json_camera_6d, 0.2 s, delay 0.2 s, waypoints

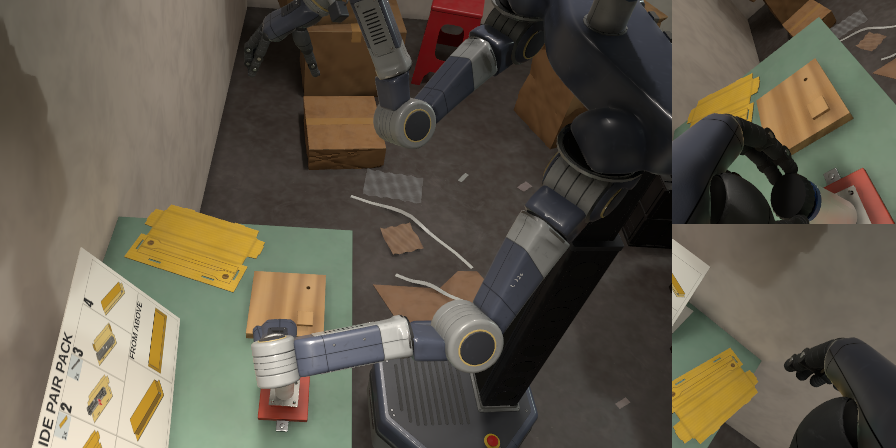R -98 -286 1120, -7 66 75, -100 0 -9, 96, tips 15 -12 123, 21 106 124, 4 106 125, -13 107 122, -28 104 102. L -96 255 1124, -7 66 75, 6 75 -66, 32, tips 15 -23 124, 24 -70 125, 6 -70 125, -10 -42 56, -22 -41 51. Base. Camera 1173, 7 -66 -75
{"right": {"position": [-0.098, -0.286, 1.120], "rotation": [0.059, 0.752, -0.657, -0.996, 0.000, -0.089], "gripper": 0.096, "thumb": [0.015, -0.012, 0.123], "index": [0.021, 0.106, 0.124], "middle": [0.004, 0.106, 0.125], "ring": [-0.013, 0.107, 0.122], "little": [-0.028, 0.104, 0.102]}, "left": {"position": [-0.096, 0.255, 1.124], "rotation": [0.996, 0.001, 0.091, 0.060, 0.753, -0.656], "gripper": 0.032, "thumb": [0.015, -0.023, 0.124], "index": [0.024, -0.070, 0.125], "middle": [0.006, -0.070, 0.125], "ring": [-0.010, -0.042, 0.056], "little": [-0.022, -0.041, 0.051]}, "base": [0.000, 0.000, 0.000]}

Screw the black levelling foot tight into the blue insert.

{"right": {"position": [-0.097, -0.286, 1.119], "rotation": [0.059, 0.751, -0.657, -0.996, 0.000, -0.090], "gripper": 0.096, "thumb": [0.015, -0.012, 0.123], "index": [0.021, 0.106, 0.124], "middle": [0.004, 0.106, 0.125], "ring": [-0.013, 0.107, 0.122], "little": [-0.028, 0.104, 0.102]}, "left": {"position": [-0.096, 0.255, 1.124], "rotation": [0.850, -0.355, 0.389, 0.522, 0.665, -0.535], "gripper": 0.044, "thumb": [0.015, -0.016, 0.124], "index": [0.024, -0.076, 0.125], "middle": [0.006, -0.077, 0.125], "ring": [-0.010, -0.042, 0.059], "little": [-0.021, -0.041, 0.052]}, "base": [0.000, 0.000, 0.000]}
